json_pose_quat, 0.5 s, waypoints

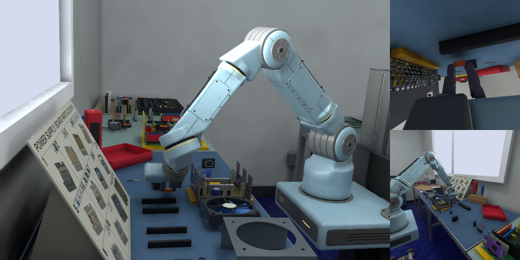R 564 74 30, 0 -60 -80, 100 -1 0, 18. Base. Camera 693 1067 411, -18 -96 -21, -98 17 6
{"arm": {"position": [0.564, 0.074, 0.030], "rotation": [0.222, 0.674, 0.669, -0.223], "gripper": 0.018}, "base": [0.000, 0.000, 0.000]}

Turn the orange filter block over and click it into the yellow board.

{"arm": {"position": [0.564, 0.078, 0.016], "rotation": [0.297, 0.642, 0.643, -0.296], "gripper": 0.029}}
